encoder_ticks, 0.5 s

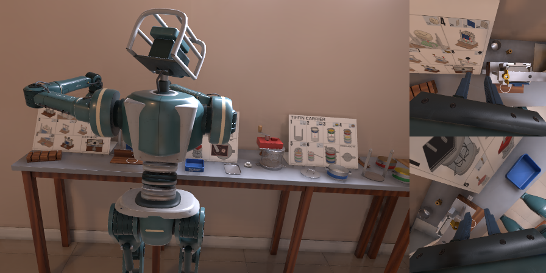R joints 85 2 -76 73 -99 102 110, 482 48 207, 0 0 -100, -65 -76 0, 30. L joints 100 73 -93 103 -93 77 20, 498 379 236, 34 -5 -94, -18 -98 -1, 30. Torso joints 404. Base. Camera -962 -107 690, 94 -5 -35, -2 -100 8
3017,2071,1183,2878,924,3205,3299,30,3191,2880,989,3215,994,2926,2272,30,404,0,0,2048

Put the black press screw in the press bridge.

3002,2076,1169,2881,918,3192,3246,30,3190,2880,988,3215,993,2925,2272,30,404,0,0,2048
